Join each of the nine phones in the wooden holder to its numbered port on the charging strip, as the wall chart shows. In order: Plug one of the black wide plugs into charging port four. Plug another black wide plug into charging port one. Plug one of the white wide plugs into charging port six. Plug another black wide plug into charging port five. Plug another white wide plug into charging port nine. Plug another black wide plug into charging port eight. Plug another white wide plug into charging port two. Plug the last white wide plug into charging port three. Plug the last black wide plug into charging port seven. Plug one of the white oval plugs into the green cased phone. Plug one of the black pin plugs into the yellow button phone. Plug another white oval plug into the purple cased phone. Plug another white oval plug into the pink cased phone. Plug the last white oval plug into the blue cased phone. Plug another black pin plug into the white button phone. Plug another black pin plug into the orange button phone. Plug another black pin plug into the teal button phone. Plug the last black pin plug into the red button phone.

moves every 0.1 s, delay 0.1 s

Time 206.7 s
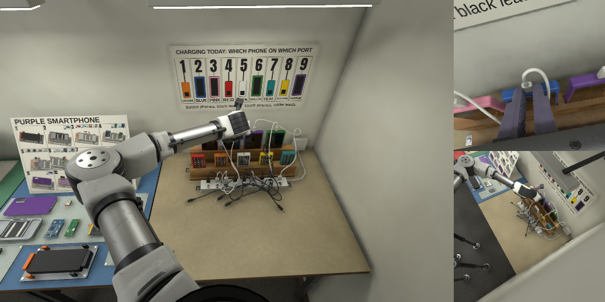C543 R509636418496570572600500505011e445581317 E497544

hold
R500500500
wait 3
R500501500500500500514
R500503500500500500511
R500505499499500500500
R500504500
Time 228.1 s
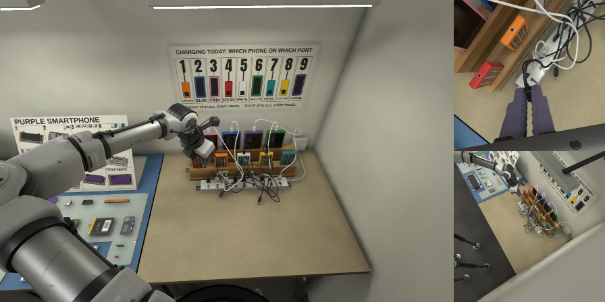C543 R488638383521591535584501446008e425565290 E497544

R515491520526476487500
R514495519525478489500
R514498519524480492500
R512501520523480494500
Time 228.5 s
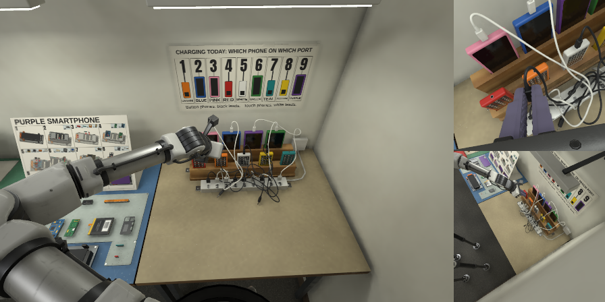C543 R493635390518572567596501473008e422572286 E497544

R511504520523480496500
R509508518520483498500
R507512515515487500500
R503514511510491501500
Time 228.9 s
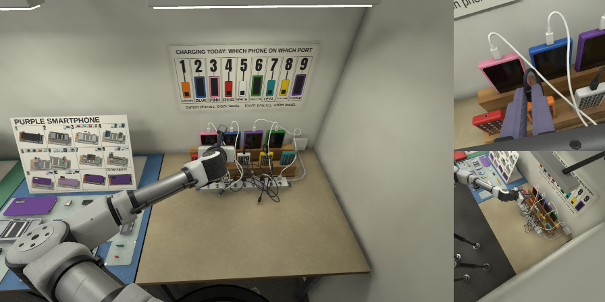C543 R498637399500546589600500501008e428606290 E497544

R501514507
R501511504
R500507502500500500500e501501501
R500504501
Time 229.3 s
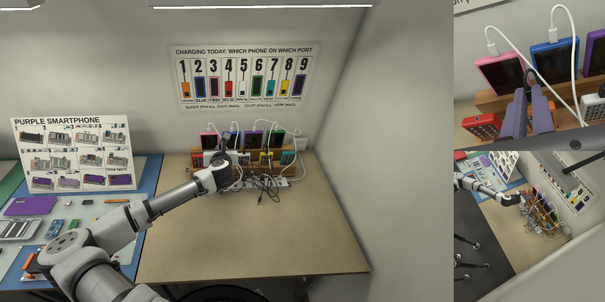C543 R499642401496542591600500504008e431612291 E497544

hold
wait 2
R500500501
R501501502
R502502502
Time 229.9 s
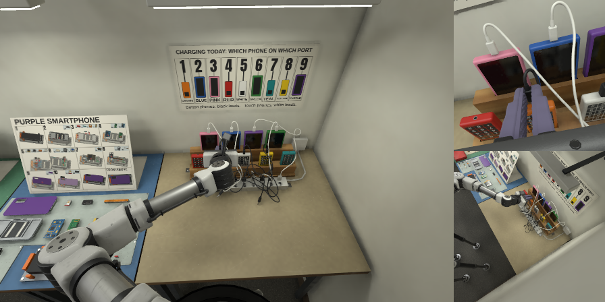C543 R499642401496542591600500504008e431611292 E497544

hold
R501502500
R500503500
R500504500
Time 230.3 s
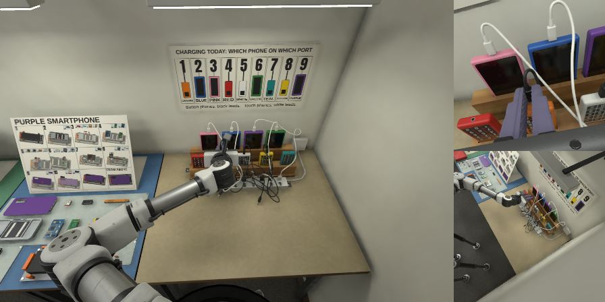C543 R499643402496542591600500504008e431612292 E497544

R500505500
R500506500
R500505500
R500506500
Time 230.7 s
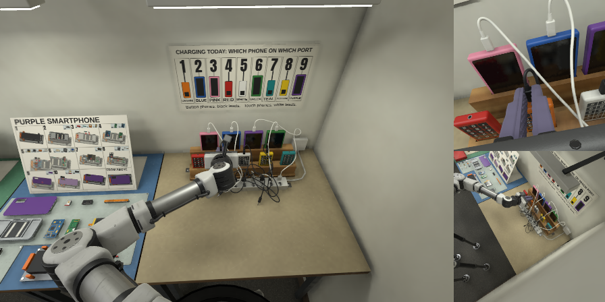C543 R499645402496542591600500504008e432613292 E497544

R500507501
R499507501
R500507500
R500509500
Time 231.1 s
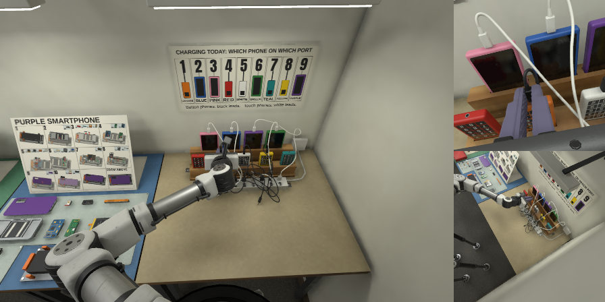C543 R499646402496541591600500504008e432615291 E497544

R500510500
R500510500
hold
hold
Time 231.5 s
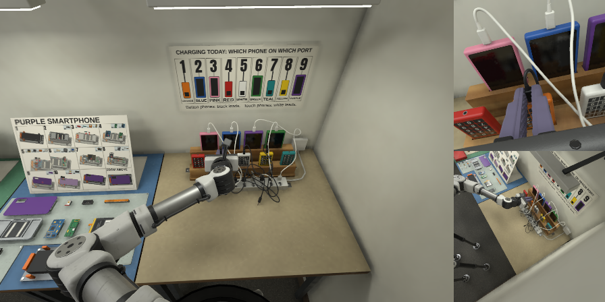C543 R499648402496540591600500504008e432616291 E497544

hold
R500501501500500500500
hold
hold
hold
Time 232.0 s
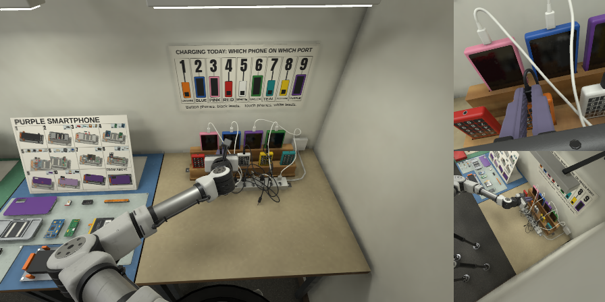C543 R499647402496540591600500504008e432616290 E497544

hold
R500500500
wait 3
R500501500500500500515
R500503501499500500511
R500506501
hold
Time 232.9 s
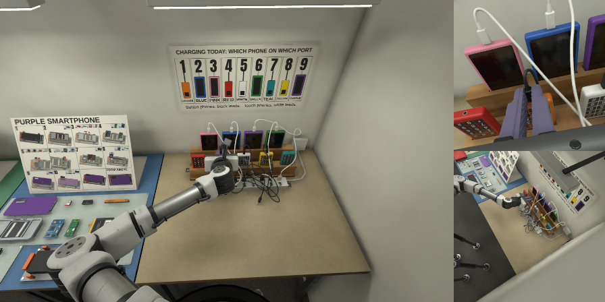C543 R499648402496540591600500504008e432617291 E497544

R499506500498500500500
R501504500
hold
hold
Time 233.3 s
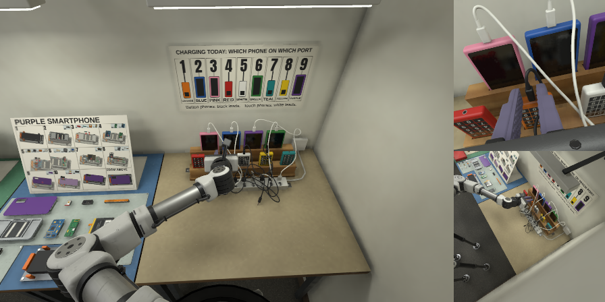C543 R499648402496541591600500504019e432616291 E497544

hold
R500503500
hold
R500502501
R500501500
R500499496
R500497491499500500503
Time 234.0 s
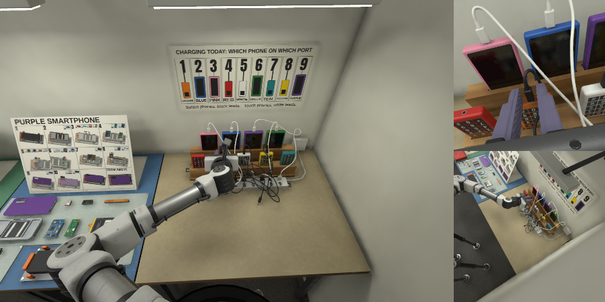C543 R499648401496542591600500504019e432616290 E497544

R502494484497501500500
R506491479493502500512e492483499
R513491478486504500500e492470509
R519492479478506500510e496459520
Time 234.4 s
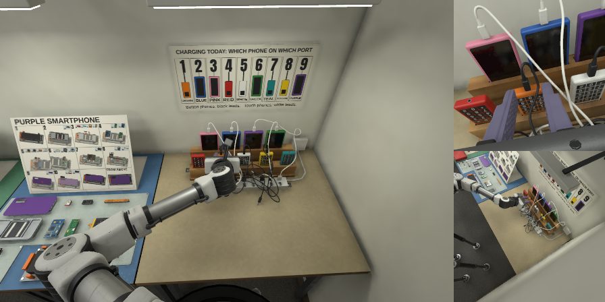C543 R501645394498548588600500502031e430613289 E497544

R525496480470509501500e504451531
R530499481465511503500e513449539
R532502482462512504500e524457544
R532504481461512505500e532467544
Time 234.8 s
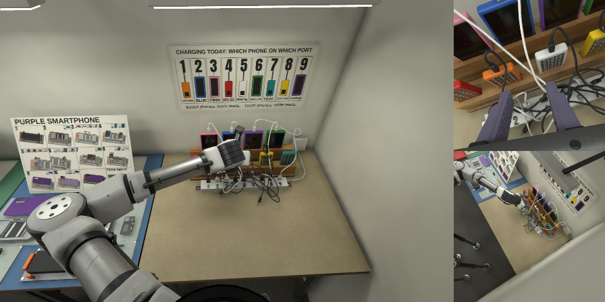C543 R511644386506581559599501489041e431595300 E497544

R532508480461512507500e541477546
R532512479461512508505
R534519479462511510500
R533524479465511511500
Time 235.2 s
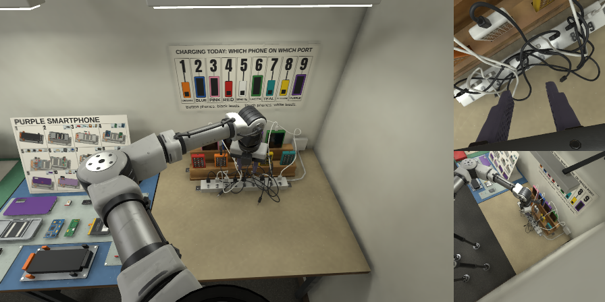C543 R526649376499600498595500469045e454585324 E497544

R529530481470510511500
R523534485476507510497
R515537490485505507500e541518513
R508537495492503504500e526517505
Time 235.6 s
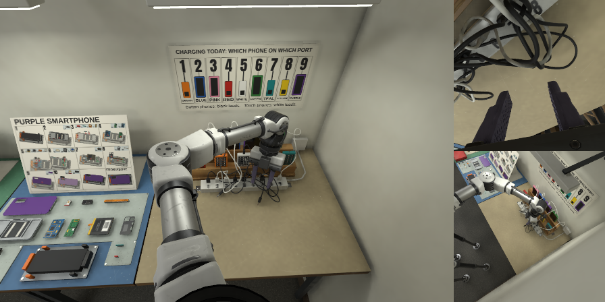C543 R535661370485593466591500459046e473591333 E497544

R502534498e514516501
R500529500
R500521500
R500513500500500500500
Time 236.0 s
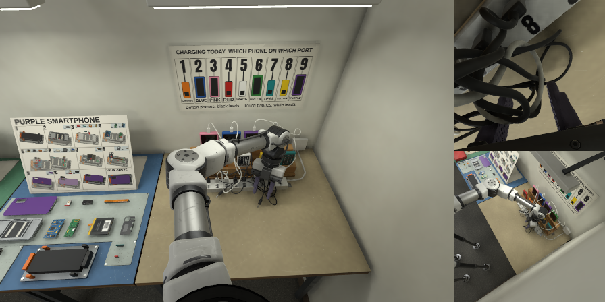C543 R537675369482591462590500457043e481599335 E497544

R500507500
hold
hold
R500499500501500500500
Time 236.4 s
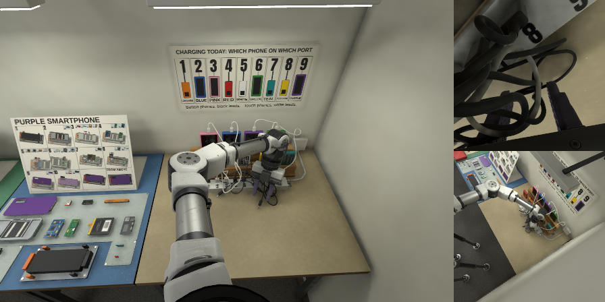C543 R537677369482591462590500457043e482600334 E497544

R499498499504500498500
R499497498509501496500
R498495495516502493500
R497494492521503490500e453492483
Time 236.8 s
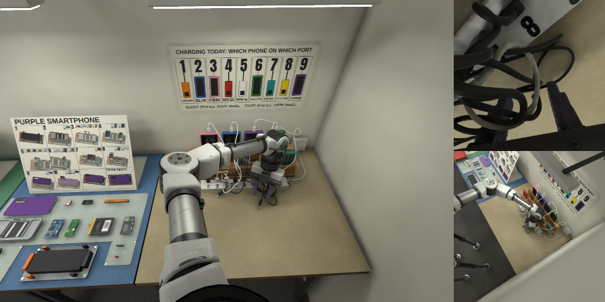C543 R536676368485595471590500456043e477599333 E497544

R495496487518503490500e455494481
R495499485513503493500
R496503486507503496500
R497505489
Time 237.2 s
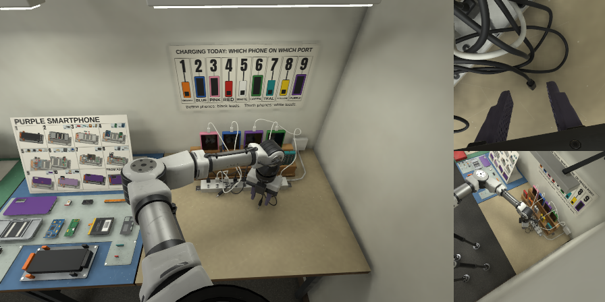C543 R535675363497600495588501452043e460597326 E497544

hold
hold
R500500500
hold
R500500500500500500477
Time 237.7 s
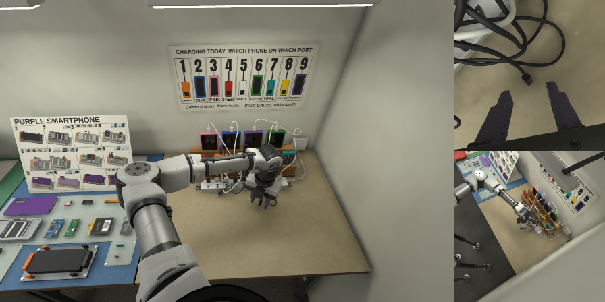C543 R534676361497600495588500452043e457597324 E497544

R501501501502500499500
R502503502504500498500
R501503502504499497500
R501503502504499497500
R502503503
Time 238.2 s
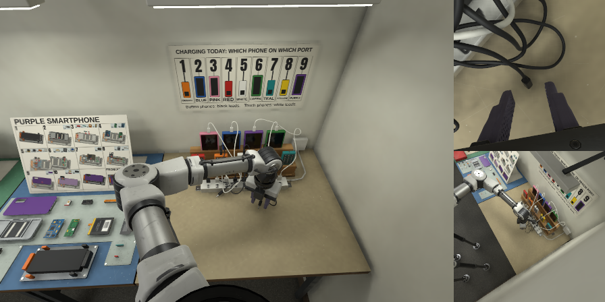C543 R535677362500600500588500452024e455599323 E497544

R502504503501500500500
R502504503
R502504503
R502504503
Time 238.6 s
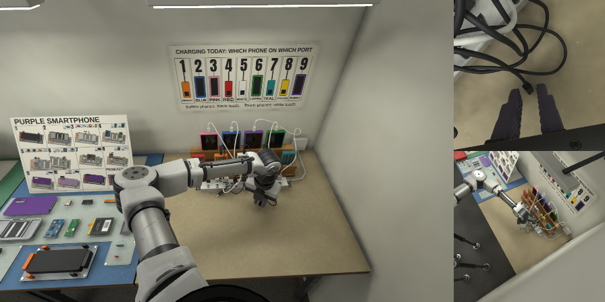C543 R535678363501600502588500452020e456599323 E497544

R501503503
R501502502
hold
R500500500
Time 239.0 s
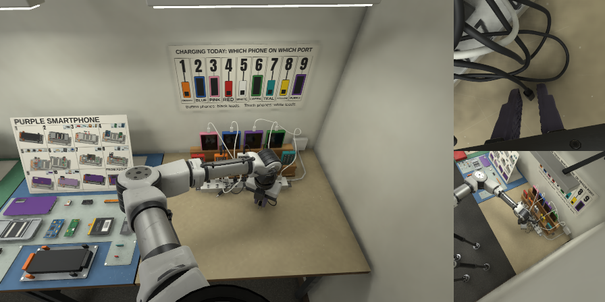C543 R536680364501600502588500452020e457600324 E497544

hold
hold
hold
R500500500500500500480
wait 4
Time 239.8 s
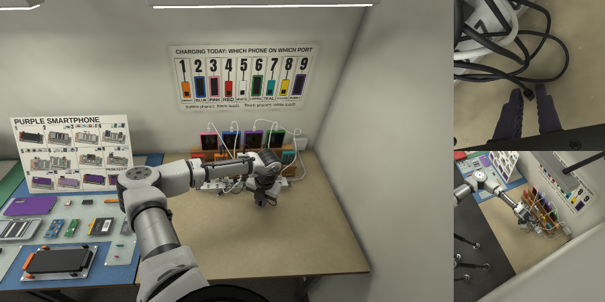C543 R536680364501600502588500452012e457600323 E497544

hold
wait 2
R500496500
R500491500
R501482501501500500500e498488501
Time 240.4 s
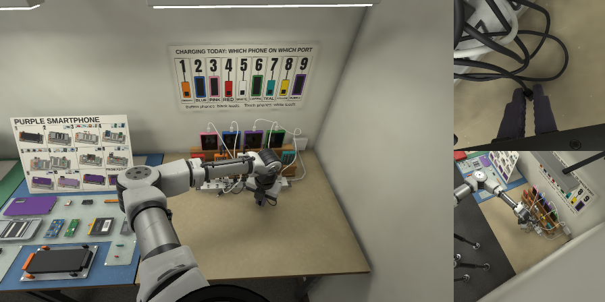C543 R536678364501600502588500452011e457600323 E497544

R503474502502499499500e498485502
R506463506504497498500e496482501
R509455510506495497500e497481501
R513448515509493495500e498478502
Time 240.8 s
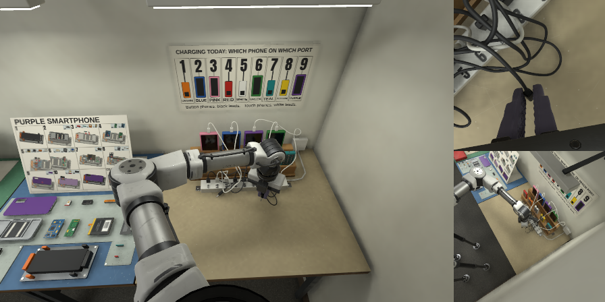C543 R538663366503600508590501456011e455592324 E497544

R517446519512491494500e501478503
R522448525516489493500e505480505
R526453531520487493500e512483508
R532463538524484493500
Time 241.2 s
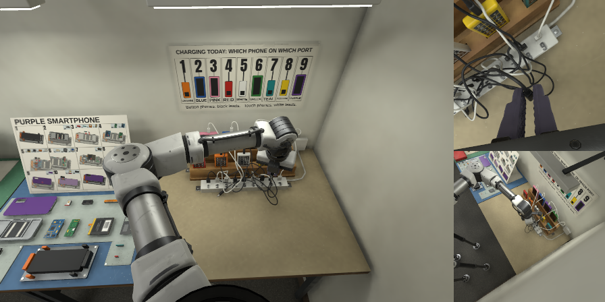C543 R547642377509595531596500471011e457584326 E497544

R535474543527482494500
R535487544527483496500
R532498542525484497500e544504518
R526508536520488499500
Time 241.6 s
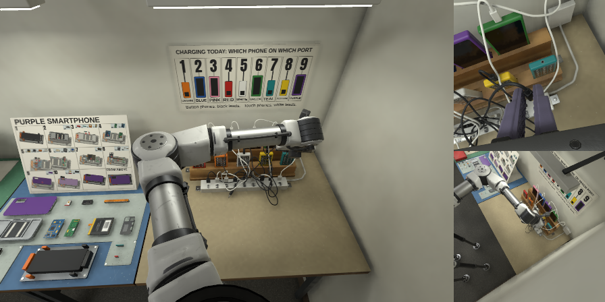C543 R559635393504579561600500493011e468583332 E497544

R518514528514492500500
R509517518508496500500
R503515510503498500500
R500511504
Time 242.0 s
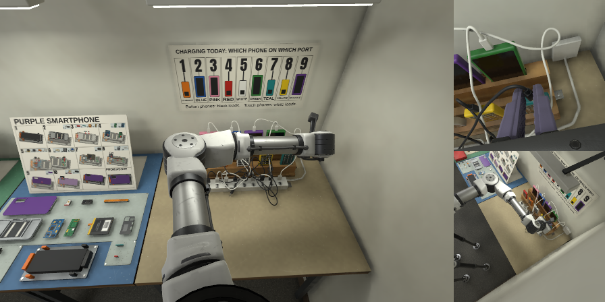C543 R566640403497567574600500504011e481587336 E497544

R500507501
hold
hold
hold
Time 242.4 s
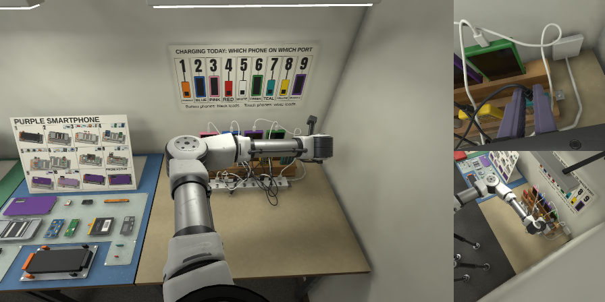C543 R566642404497567574600500504011e482589336 E497544

R500501500
R499503501
R499504501
R499504500
R499504500
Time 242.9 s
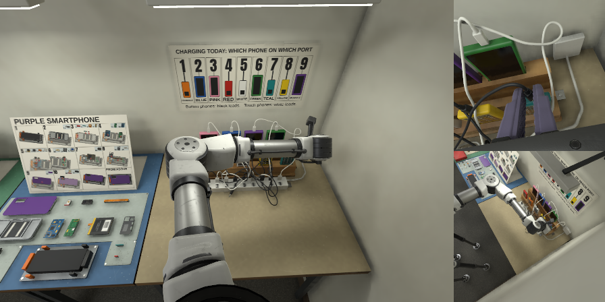C543 R566644404497567574600500504011e482590336 E497544

R499504501
R500504502
R500503503e502498500
R501503503
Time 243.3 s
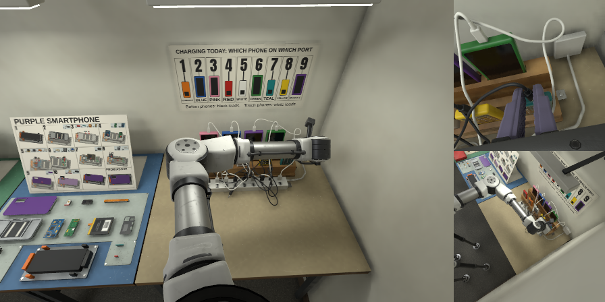C543 R566645405497567574600500504011e482591336 E497544

R500503502
R500504500
R500504499
R500505499
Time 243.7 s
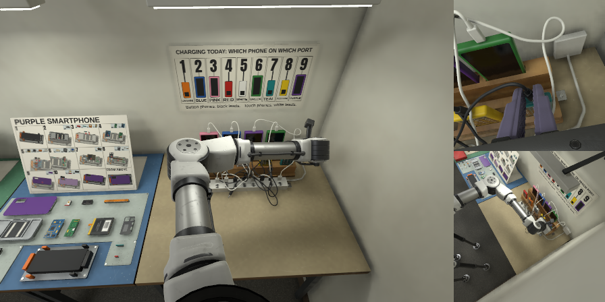C543 R566647405497567574600500504011e483591336 E497544

R500507499
R500507500500500500500
R500507500
R500508500
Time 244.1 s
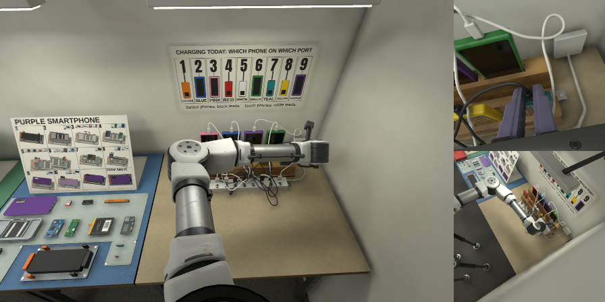C543 R566648405497566575600500504011e483592336 E497544

R500510500
R500510500
hold
hold
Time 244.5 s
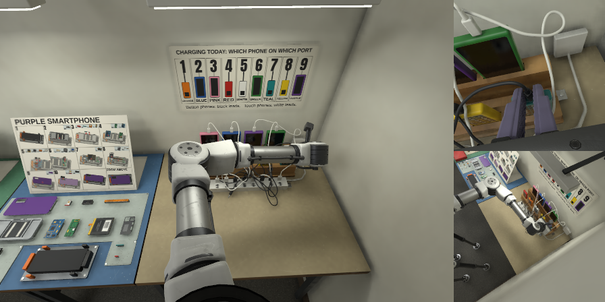C543 R566649406497566575600500504011e483593336 E497544

R500501501500500500500
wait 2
R500501500
hold
R500500500
